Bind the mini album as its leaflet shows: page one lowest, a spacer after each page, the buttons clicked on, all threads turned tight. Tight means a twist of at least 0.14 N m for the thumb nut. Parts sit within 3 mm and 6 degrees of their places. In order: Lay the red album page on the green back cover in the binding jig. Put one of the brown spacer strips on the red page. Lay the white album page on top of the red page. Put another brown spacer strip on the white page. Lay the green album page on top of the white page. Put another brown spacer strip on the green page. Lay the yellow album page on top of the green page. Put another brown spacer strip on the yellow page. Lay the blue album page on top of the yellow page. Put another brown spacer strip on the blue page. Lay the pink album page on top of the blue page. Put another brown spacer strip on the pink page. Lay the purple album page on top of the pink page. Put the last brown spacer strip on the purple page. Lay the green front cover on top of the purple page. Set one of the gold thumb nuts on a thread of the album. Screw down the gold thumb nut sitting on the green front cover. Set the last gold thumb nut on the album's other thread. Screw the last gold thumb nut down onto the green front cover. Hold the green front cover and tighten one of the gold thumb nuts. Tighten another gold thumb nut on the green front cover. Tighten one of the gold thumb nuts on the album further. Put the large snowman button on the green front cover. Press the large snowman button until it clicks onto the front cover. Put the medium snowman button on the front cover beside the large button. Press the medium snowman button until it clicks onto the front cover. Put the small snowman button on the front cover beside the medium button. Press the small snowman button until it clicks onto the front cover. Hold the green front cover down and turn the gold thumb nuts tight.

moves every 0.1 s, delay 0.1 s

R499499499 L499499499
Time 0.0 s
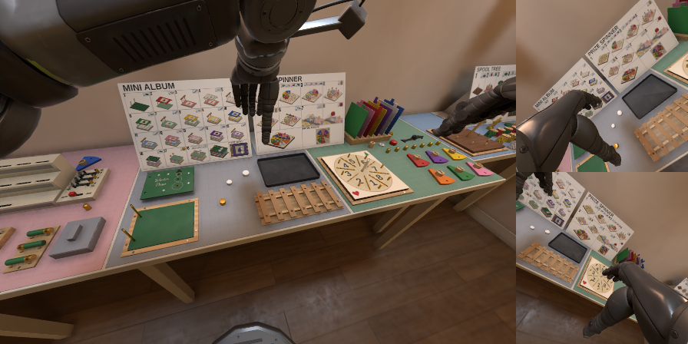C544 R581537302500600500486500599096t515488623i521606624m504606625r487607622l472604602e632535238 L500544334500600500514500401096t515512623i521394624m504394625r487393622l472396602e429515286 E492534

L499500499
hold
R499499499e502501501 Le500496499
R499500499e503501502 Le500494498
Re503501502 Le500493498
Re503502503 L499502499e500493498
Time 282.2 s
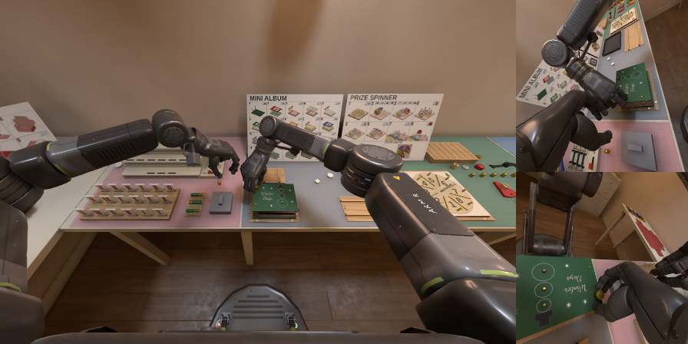C548 R496631348500600500443500418023t514528624i524566626m507566626r490540566l479539560e555571313 L471608345500600499413500450028t515475625i524432625m506432626r490460566l479461559e385558292 E500547

R502498499501488499500
hold
hold
hold
hold
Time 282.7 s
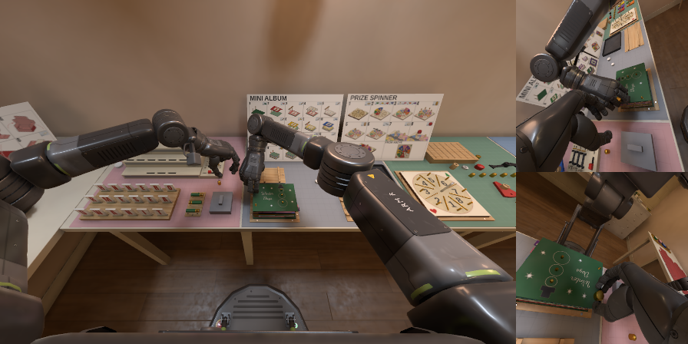C548 R496631348500600500471500404023t514528624i524566626m507566626r490540566l479539560e544569313 L471608345500600499413500450028t515475625i524432625m506432626r490460566l479461559e385558292 E500547

Rt501505500i499493500m500494500
hold
R501498499500501500500t500505500i500493499m500494499
R501499499500502500500t500505500i500495499m500493499
R501499499500502500500t500504499m500497499
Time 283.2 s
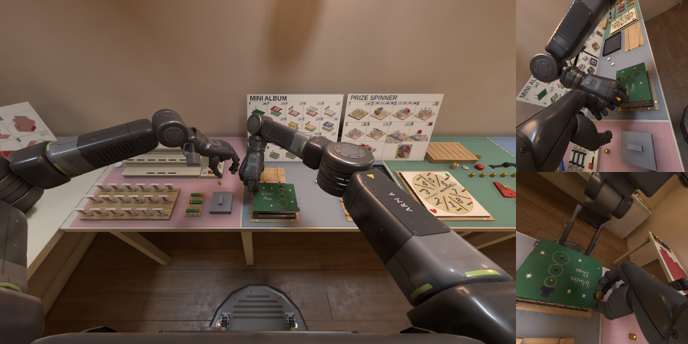C548 R496631348500600500470500405014t515532625i524560626m507561626r490540566l479539560e544569313 L471608345500600499413500450028t515475625i524432625m506432626r490460566l479461559e385558292 E500547

R501499499500506500500t501510497i499493498m499495498r500501498l500500498
R501499500501524500500t502517494i498491497m499492496r500500497e530501502
R502499500501542500500t502517494i498491497m499492496l501500497
R502499499500552500500t502517494i497489496m500491496r500500497
R501499499500554501500r500500497l501500498e560503492
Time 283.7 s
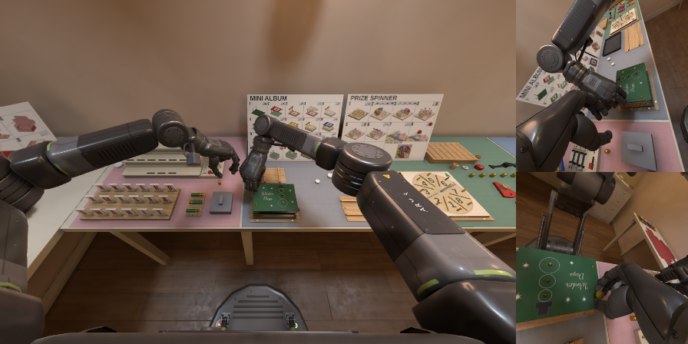C548 R496631348502600501432502427010t515534624i524560626m506559625r490540563l479539557e564572312 L471608345500600499413500450028t515475625i524432625m506432626r490460566l479461559e385558292 E500547

R501499499501553501500i498488496l500500498
R501498499501551501500r500500497l500500498e546488490
R501498500500544501500
R501499500500538501500r500501497l500501498e520480496
R500499499501534501500
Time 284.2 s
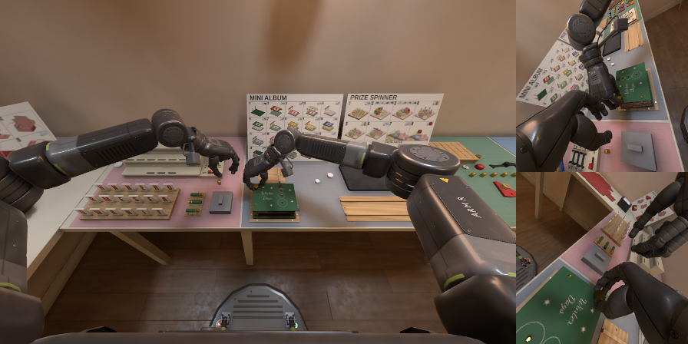C548 R496631348502600499400502509010t515534624i525558626m507558625r490540559l479540554e584565308 L471607345500600499413500450028t515475625i524432625m506432626r490460566l479461559e384558292 E500547

R501499499501532501500e509487498
R501499499500532500500t503517494r500501498l500501498e505500498
R500499499500533500500
R500499499500535500500
R500499499500539500500r499502499
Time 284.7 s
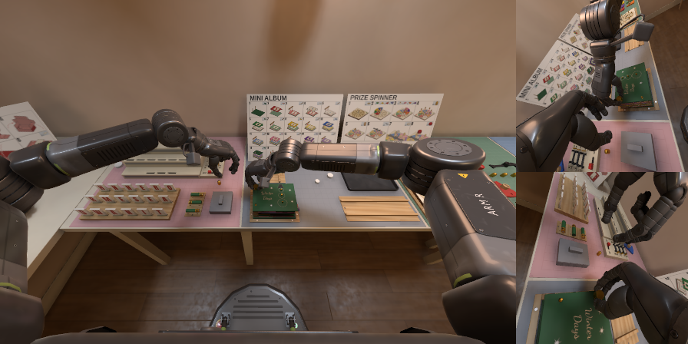C548 R496631348501600499420501560010t515534624i525558626m507558625r490541557l478541552e587563308 L471608345500600499413500450028t515475625i524432625m506432626r490460566l479461559e385558292 E500547

R500499500501544500500
R500499500501549500500e474515507
R500499500500552500500
R500499500500554500500
R500499500501552499500e455513506
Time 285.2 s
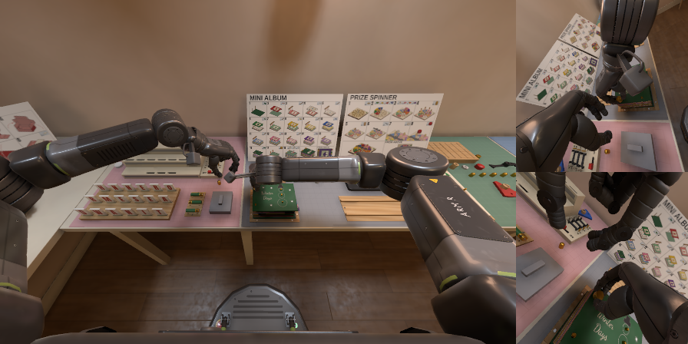C548 R496631348499600499491501600010t515533624i525557626m507558625r490543556l478541551e576571310 L471607345500600499413500450028t515475625i524432625m506432626r490460566l479461559e385558292 E500547

R500498500501534499500
Rt505519494i497491497m499493497
hold
hold
Rt503511497i499495498m500496498
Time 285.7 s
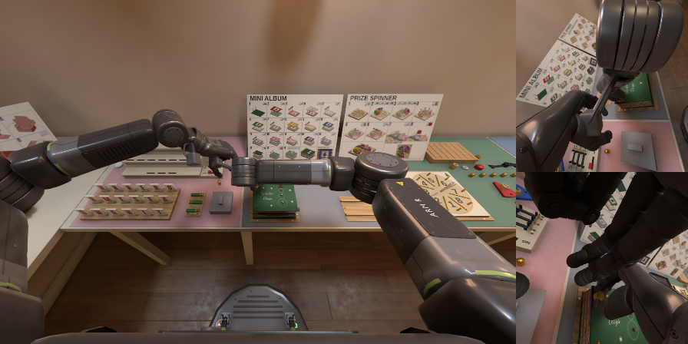C548 R496632348499600500540500592010t514532624i524557626m506558625r490543556l478541551e564575312 L471608346500600499413500450028t515475625i524432625m506432626r490460566l479461559e385558292 E500547

R501499500499499500500t499501500i500499500m501500500
R501499500499498500500t499499500i501500500m501501500
R501499500500494500500t499499500i500501500m500502500
R501499499500476500500t500499500i500502500m500503500
R501499499500457499500t500498500i500503500m500503500e535486497
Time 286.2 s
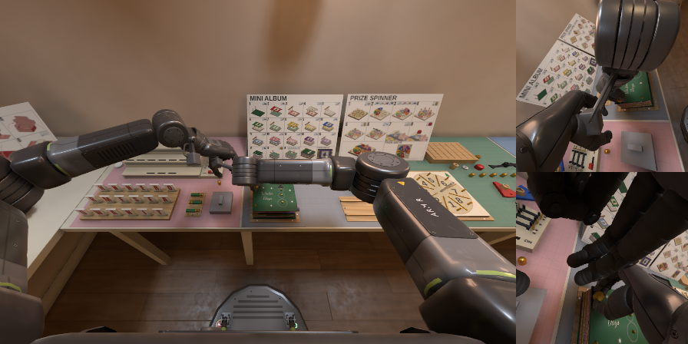C548 R496631348499600500536501593014t514530625i525558626m507559625r490543556l478541551e565575312 L471608346500600499413500450028t515475625i524432625m506432626r490460566l479461559e385558292 E500547

R502499499500448500500t500495500i500508500m500507500r500499502l500499502
R502499499499447500500t501495499m500505500r500498506l500499503
R501498499500450500500t501498500r500499505l501497504e530483493
R500499498500454501500t501502500i499501500r500499503l501499505e518476497
R501499499499459501500r500498504
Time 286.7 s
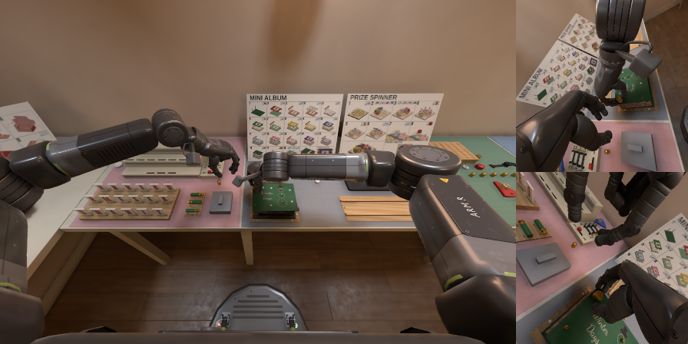C548 R495631348501600499451501587026t515525624i524566626m506566625r490541560l478540554e583567309 L471607345500600499413500450028t515475625i524432625m506432626r490460566l479461559e384558292 E500547

R501498500499464501500
R501498500500468501500l500500502
R501498500500469501500r500500502
R501499500500469500500
R500499499500468500500r500501501e492525500
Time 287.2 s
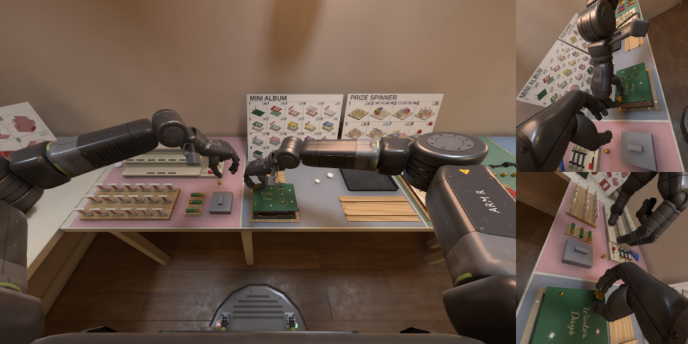C548 R496631348501600499405501533023t515528625i523566626m506566625r490539565l478539559e585561309 L471608345500600499413500450028t515475625i524432625m506432626r490460566l479461559e385558292 E500547

R499498499500466501500r500501501e488534499
R500499499500460501500e477533501
R501499499500453500500
R501500498500447500500
R500499499500446500500
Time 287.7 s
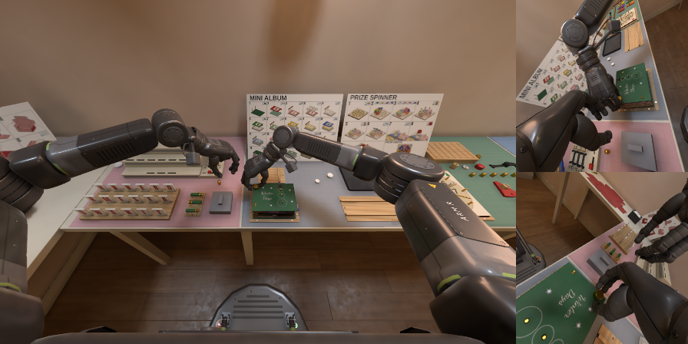C548 R496631348501600500405501468023t515528625i523566626m506566625r490540566l478539559e575574310 L471607345500600499413500450028t515475625i524432625m506432626r490460566l479461559e384558292 E500547

R500499499500445499500e434487509
R500498499501446499500
R501497500501462499500
R501498499501483499500
hold
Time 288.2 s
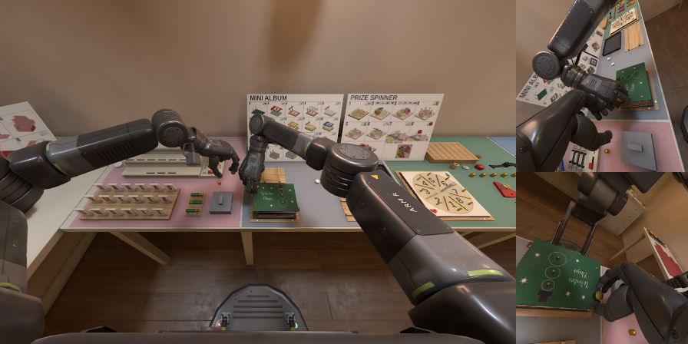C548 R496631348500600500470500405023t515528625i523566626m506566625r490540566l478539559e545570313 L471608345500600499413500450028t515475625i524432625m506432626r490460566l479461559e385558292 E500547

hold
hold
hold
R500499499500501499500t500505500i500495500m500496500
R501499499500502500500t500506500i500494500m500495500
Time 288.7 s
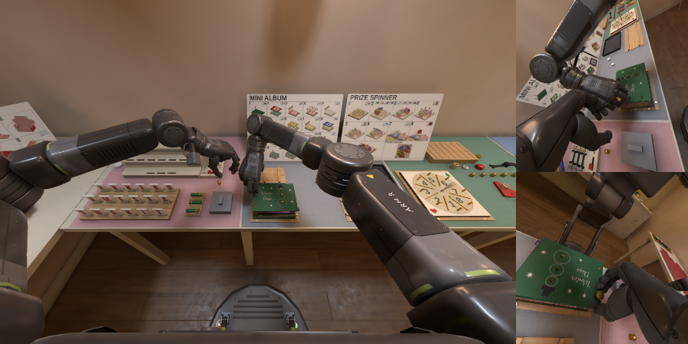C548 R496631348500600501471501404023t515528625i523566626m506566625r490540566l478539559e544570313 L471607345500600499413500450028t515475625i524432625m506432626r490460566l479461559e385558292 E500547

Rt500506500i500493500m500495500
R502499499500501500500t500506500i500493500m500494500
R501499499500502500500t500501499i500499499m500497499
R501499499500506500500t501507497i499495498m500497498r500500499
R501499499501523500500t501514495i499493497m499495497r500500497l501500498e530502502
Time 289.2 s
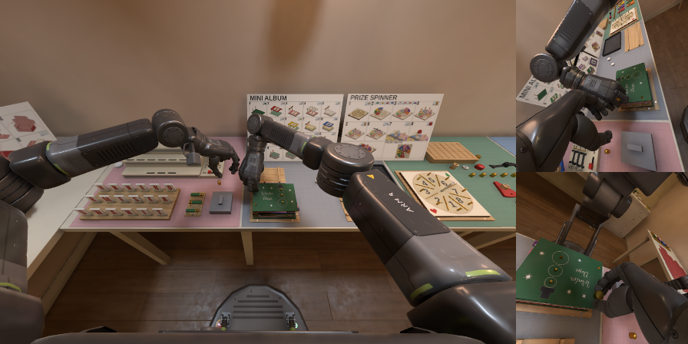C548 R496631348501600500468500405013t515532625i524560627m507560626r490540566l478539559e544570313 L471608345500600499413500450028t515475625i524432625m506432626r490460566l479461559e385558292 E500547

R501499499501542500500t502516495i499491497m499494497
R502499499500552501500i498491497r500500497l501501497
R501498499500554501500t502516495i498491497m500493497r500500497e561504491
R501498499500553501500t503516495l501500498
R500498499501551501500i498490497r500500497l500500498e544489490
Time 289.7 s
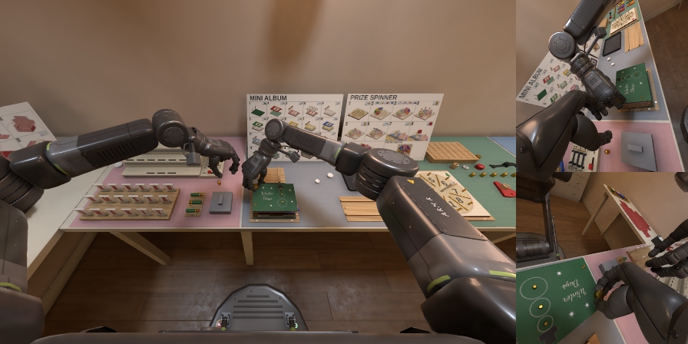C548 R496631348502600500413502451010t514534624i524559626m506560625r490540562l479540556e570572311 L471607345500600499413500450028t515475625i524432625m506432626r490460566l479461559e384558292 E500547

R500498499501545501500l500500498
R500499500501537501500e520481496
R500499500500534501500r500501497l500501498
R500499499500534501500e509492498
R500499499500534500500e506503497
